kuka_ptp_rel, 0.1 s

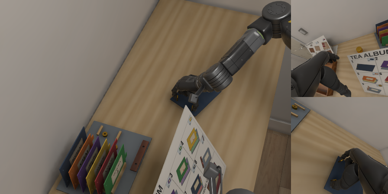R joints 54 79 -65 119 -142 82 -86, 424 -435 26, 0 0 -100, 66 -75 1, 49, tips 15 3 124, 15 88 125, 6 45 65, -10 42 58, -22 41 53. L joints 90 27 -45 86 50 -106 38, 587 171 318, 0 0 -100, -100 0 0, 96, tips 15 12 123, 21 -106 124, 4 -106 125, -13 -107 122, -28 -104 102. Torso joints 244. Base. Camera 649 405 1116, -6 -63 -78, -99 13 -2

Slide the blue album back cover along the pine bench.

R: PTP_REL {A1 -0.05, A2 0.02, A3 -0.02, A4 0.15, A5 -0.21, A6 0.01, A7 0.26}
R: GRIP(33.9)
